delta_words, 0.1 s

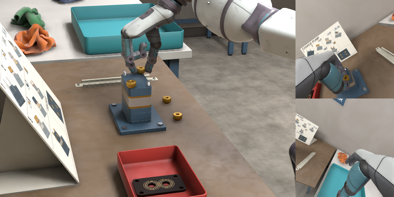R 58 140 1794, 0 100 0, -99 0 -13, 119, tips 21 -14 152, 30 130 154, 6 130 155. L -16 451 1231, 1 100 -2, 95 0 32, 8, tips 21 -36 153, 24 -75 155, 9 -54 85. Camera 585, 0 40 92, 100 -1 0

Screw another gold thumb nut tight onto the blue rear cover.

R right 0 tipaway 0 L left 2 tipaway 1 cw 24 close 8t503483495i503516494m500500497
